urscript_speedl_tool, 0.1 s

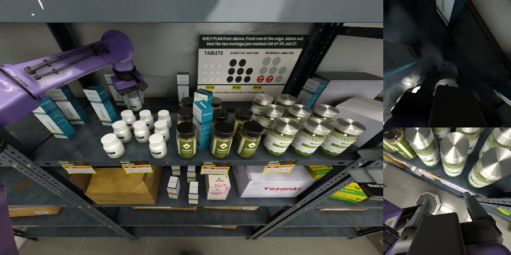R 394 251 169, -31 85 43, 82 0 58, 82. L -238 263 478, -14 96 24, 77 -5 63, 47. Base. Head 0 40. Camera 1551, 0 64 77, 100 0 0

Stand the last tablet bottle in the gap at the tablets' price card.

speedl(in_tool([0.000, 0.000, 0.000, 0.00, 0.00, 0.00]), a=5) # right
rq_move(32) # right
speedl(in_tool([-0.063, -0.001, -0.117, -0.18, 0.79, 0.01]), a=5) # left
rq_move(139) # left
set_base([0.000, 0.000, 0.00])
set_head([0.00, 0.00])
